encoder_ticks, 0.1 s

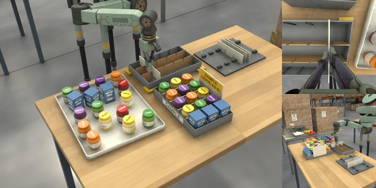R joints 101 99 -79 120 -77 95 39, 542 -261 79, 0 0 -100, -31 -95 0, 2. Torso joints 603. Base. Camera 1416 -1319 1009, -52 58 -63, 77 64 -4
3193,3178,1149,3410,1177,3127,2489,2,603,0,0,2048

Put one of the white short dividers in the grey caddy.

3194,3166,1130,3418,1157,3114,2491,0,603,0,0,2048
